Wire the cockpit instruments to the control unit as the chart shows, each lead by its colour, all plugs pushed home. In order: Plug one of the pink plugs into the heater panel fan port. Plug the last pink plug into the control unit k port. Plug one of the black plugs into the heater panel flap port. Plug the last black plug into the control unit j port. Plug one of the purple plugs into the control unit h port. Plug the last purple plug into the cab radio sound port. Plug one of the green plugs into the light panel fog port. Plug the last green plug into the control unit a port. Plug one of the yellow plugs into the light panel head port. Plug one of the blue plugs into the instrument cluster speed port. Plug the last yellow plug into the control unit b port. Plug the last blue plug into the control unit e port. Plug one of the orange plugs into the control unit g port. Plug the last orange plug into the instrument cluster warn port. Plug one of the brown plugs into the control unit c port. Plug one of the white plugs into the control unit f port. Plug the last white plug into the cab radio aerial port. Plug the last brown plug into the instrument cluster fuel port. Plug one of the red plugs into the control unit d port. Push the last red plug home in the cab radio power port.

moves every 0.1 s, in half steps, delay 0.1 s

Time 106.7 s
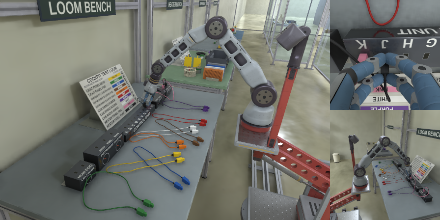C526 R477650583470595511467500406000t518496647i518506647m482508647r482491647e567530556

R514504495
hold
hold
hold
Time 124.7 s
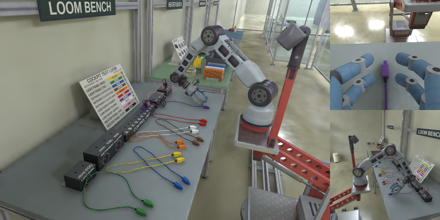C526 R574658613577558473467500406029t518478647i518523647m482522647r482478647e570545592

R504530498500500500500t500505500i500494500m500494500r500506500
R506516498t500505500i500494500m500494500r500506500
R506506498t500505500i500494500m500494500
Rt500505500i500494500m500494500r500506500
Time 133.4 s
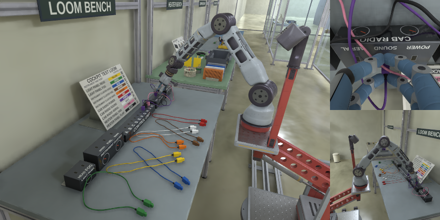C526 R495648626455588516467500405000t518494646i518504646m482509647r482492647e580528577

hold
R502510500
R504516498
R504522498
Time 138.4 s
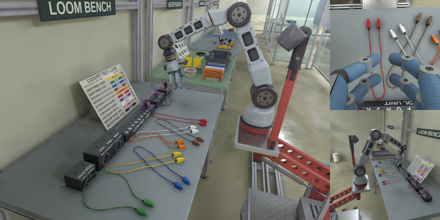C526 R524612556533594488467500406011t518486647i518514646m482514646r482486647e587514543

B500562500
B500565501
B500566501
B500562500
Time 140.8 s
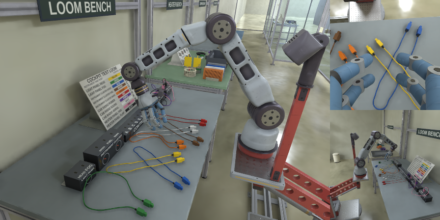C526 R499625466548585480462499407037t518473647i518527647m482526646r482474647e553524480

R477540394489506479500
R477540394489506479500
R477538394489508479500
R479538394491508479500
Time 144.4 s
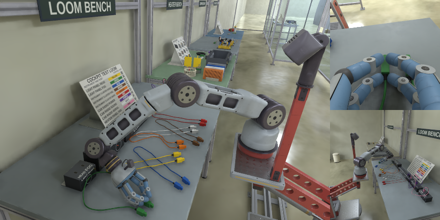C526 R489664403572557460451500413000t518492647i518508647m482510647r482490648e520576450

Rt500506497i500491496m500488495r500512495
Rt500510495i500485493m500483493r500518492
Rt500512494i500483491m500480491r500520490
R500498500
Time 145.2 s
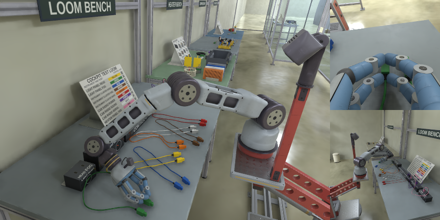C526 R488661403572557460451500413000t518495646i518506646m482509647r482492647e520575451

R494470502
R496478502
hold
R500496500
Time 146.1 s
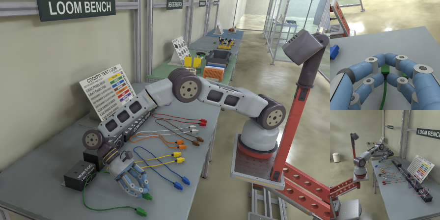C526 R487655404572557460451500413000t518495646i518506646m482509647r482492647e521571451

R477446512509498521500
R465434518512496529500
R456434523516496533500
R452442527516496535500
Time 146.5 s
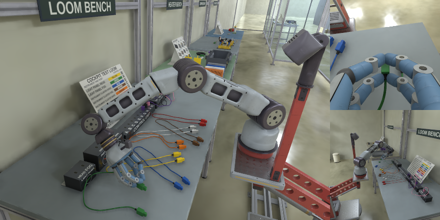C526 R482644407562571466453498412000t518495646i518506646m482509647r482492647e525562452

R448452531516496535500
R448458531516494535500
R448466531516494535500
R446470530516496535500
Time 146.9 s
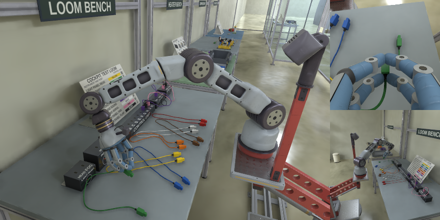C526 R470635413543587477457497410000t518495646i518506646m482509647r482492647e530553454

R446476532516496535500
R446480532518496535500
R444482530518496535500
R442484530516496535500
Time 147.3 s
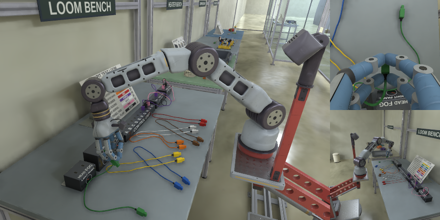C526 R458630421520597488460497408000t518495646i518506646m482509647r482492647e533548454

R440488530516496535500
R438492532516496535500
R434502530516496535500
R432510529516496535500
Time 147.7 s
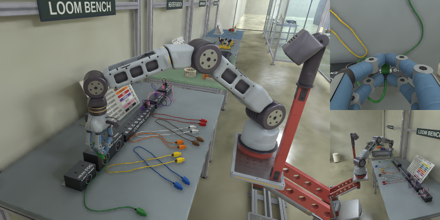C526 R445628427496600500464498407000t518495646i518506646m482509647r482492647e535545454

R432518529516496535500
R434526528514496531500
R442532524510496523500
R453532517507498517500
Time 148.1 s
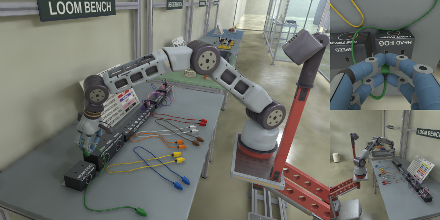C526 R430632433474596509467500406000t518495646i518506646m482509647r482492647e535546454

R469526512
R483518507502500504500
R492510503
hold
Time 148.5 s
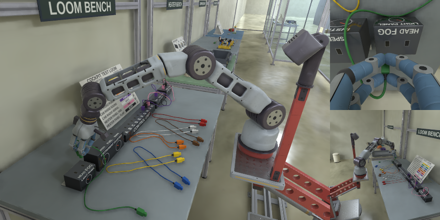C526 R425636436469594511467500405000t518495646i518506646m482509647r482492647e531551454

hold
hold
R509516493503500508500
R517532487507500517500
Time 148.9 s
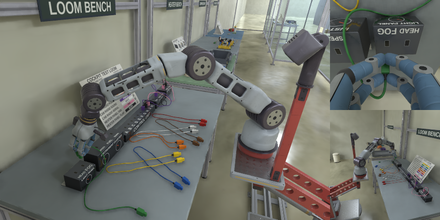C526 R424637436468594511467500406000t518495646i518506646m482509647r482492647e531551454

R519536487
R510530495502500506500
R504520500
R500512500
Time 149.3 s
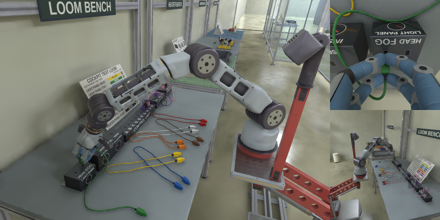C526 R427644434461591514467501406000t518495646i518506646m482509647r482492647e534548452

R494506502
R490506503
R490504505
R490506503
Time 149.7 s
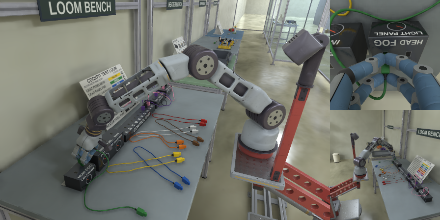C526 R426645434461591514467501406000t518495646i518506646m482509647r482492647e533550452

R494508502
R500510500
R510504497
R518502493
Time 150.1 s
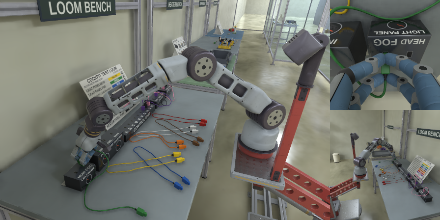C526 R425646435461591514467501406000t518495646i518506646m482509647r482492647e532551452

R522500493
R520504493
hold
R506506498
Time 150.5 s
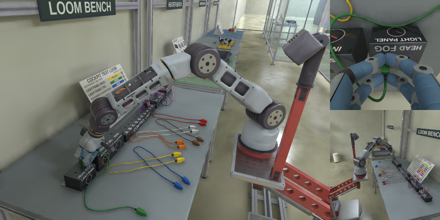C526 R429646433461591514467500405000t518495646i518506646m482509647r482492647e534548452

R502504500
hold
hold
R502506500
R502512500
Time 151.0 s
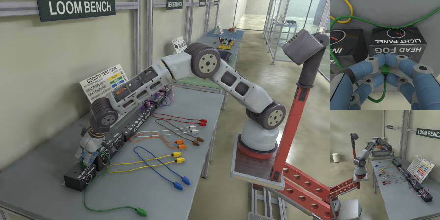C526 R429646433461591514467501405000t518495646i518506646m482509647r482492647e534548451

R502518500
R502524500
R502526500
R502526500
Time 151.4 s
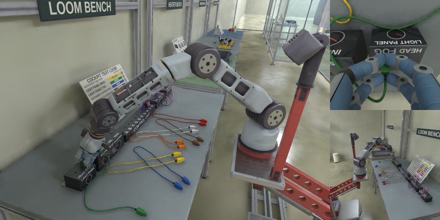C526 R429647433460591514467500406000t518495646i518506646m482509647r482492647e534548451

hold
hold
R502508502
R502498502m500482492r500519491
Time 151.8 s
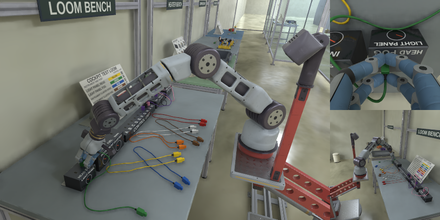C526 R429648433460590514467500405000t518495646i518506646m482509647r482492647e534548451

R502494502t500506497i500490495m500487494r500514494
R500492500t500498499i500500498m500497497r500503497
Rt500492500i500507500m500504499r500495499
R500494500t500492501i500508501m500505500r500494500
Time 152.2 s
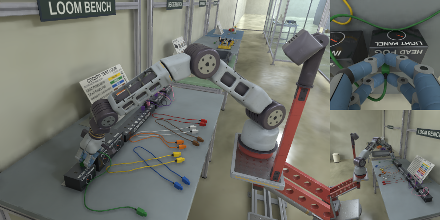C526 R429647433461591514467501405000t518493646i518507645m482510646r482491647e534548451

Rt500494501r500494500
Rr500497501
Rm500501500r500499500
hold
R502498500
R508486497
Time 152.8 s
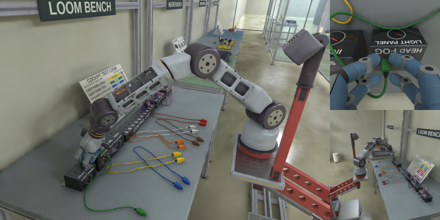C526 R429647433461591514467501406012t518486647i518514647m482514647r482485647e534548451

R518470493498500496500
R533450488493502485500
R543436483488504473500t500498500i500502500m500501500r500499500
R550438477484504465500t500495500i500505500m500505500r500495500
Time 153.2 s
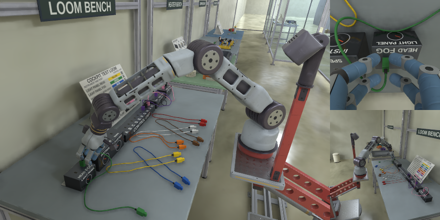C526 R433641432465593512467500406012t518486647i518514647m482514647r482486647e537544452

R552448473482504463500t500492500i500509500m500508500r500492500
R554462472483504461500t500490500i500511500m500511500r500489500
R554470468483504461500t500490500i500511500m500511500r500489500
R552484467483504461500
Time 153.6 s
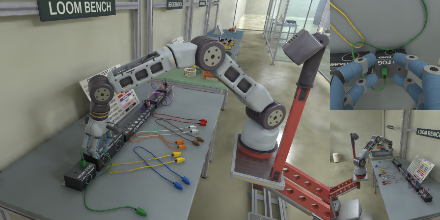C526 R444630426489599502463498407028t518478647i518522647m482521647r482479647e538542453

R552490465484504463500
R550500465484504463500
R551508461483504461500
R547518463483504461500
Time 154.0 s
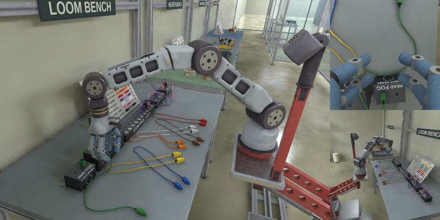C526 R456628419515598491460498408042t518471647i518529647m482529647r482471647e535546453

R545524461483504461500
R543528461482504463500
R541534461482504463500
R541538461482504463500
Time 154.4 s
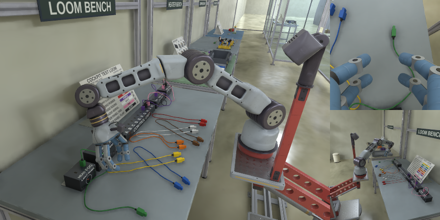C526 R466632410540589479457498410042t518471647i518529647m482529647r482471647e529555452

R541544459483504461500
R541546457482504463500
R539552457484504465500
R537552462486504469500
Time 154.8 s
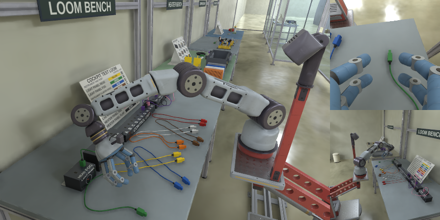C526 R475640401561572467454499411042t518471647i518529647m482529647r482471647e524567449

R530548470488504473500
R521536479
R513526487
R507512492
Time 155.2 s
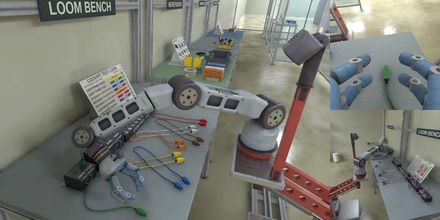C526 R482649395571558461451500413042t518471647i518529647m482529647r482471647e520577447

R502506498500500498500
R500500500
hold
R500502502t500502500i500498500m500498500r500502500
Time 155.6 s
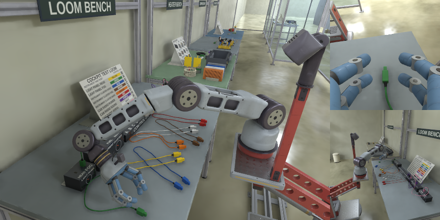C526 R483650394572557460451500413042t518471647i518529647m482529647r482471647e520578446

R498516502t500505500i500494500m500495500r500505500
R496532502t500509500i500491500m500491500r500509500
R498550502t500510500i500489500m500489500r500511500
R500556500498498502500t500503499i500496499m500496499r500504499
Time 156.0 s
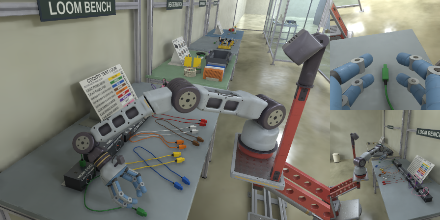C526 R482654394572557461451501413032t518476647i518524647m482525647r482475647e520580446

R502548498t500507498i500490497m500490497r500510497
R504530496500500500500t500503500i500498500m500498500r500502500
R506514496t500503501i500497501m500497501r500503501
R504506498t500502501i500498501m500498501r500502501
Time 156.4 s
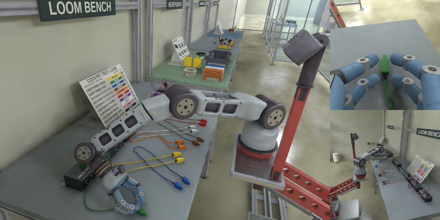C526 R483663394572557461452500412014t518484646i518515645m482515645r482485645e518586446

R502500498t500504500i500496500m500496500r500504500
Rt500505500i500495500m500496500r500505500
Rt500505500i500496500m500496500r500504500
Rt500505500i500496500m500496500r500504500
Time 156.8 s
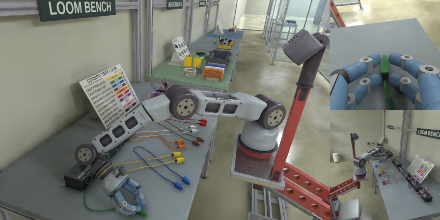C526 R483664393572557461452500412008t518488646i518512646m482513646r482487646e519586445

Rt500505500i500495500m500496500r500505500
Rt500505500i500495500m500496500
Ri500495500m500501500r500499500
Rt500504498i500494497m500493497r500507497
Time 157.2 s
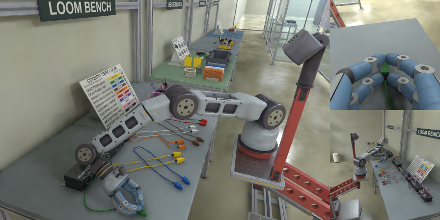C526 R483664393572557461452500412000t518494647i518508647m482510647r482490647e519586445

Rt500508496i500488494m500487494r500513494
R500498500t500512494i500483491m500481492r500519492
R500490502r500518492
R498480502m500482492
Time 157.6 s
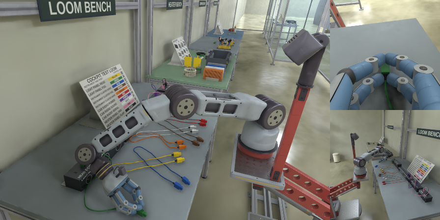C526 R483664393572557461452500412000t518495646i518506646m482509646r482491646e519586445

R496470504
R494466504
R496470504
R496478502
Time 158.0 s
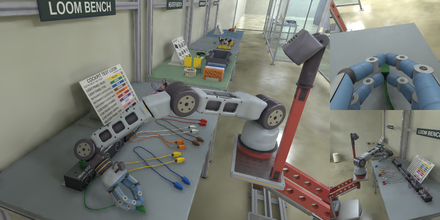C526 R483658394572557461452500412000t518495646i518506646m482509647r482491647e519583446

R498488500
hold
hold
hold
R497488508502500504500
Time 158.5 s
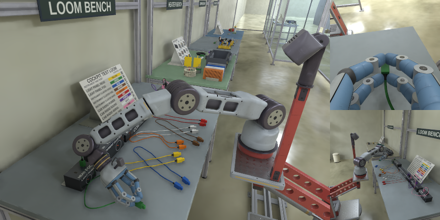C526 R482655394572557461452500412000t518495646i518506646m482509647r482491647e519582446

R495470520503498508500
R493448544505498514500
R490438563509498519500
R489434581510498523500
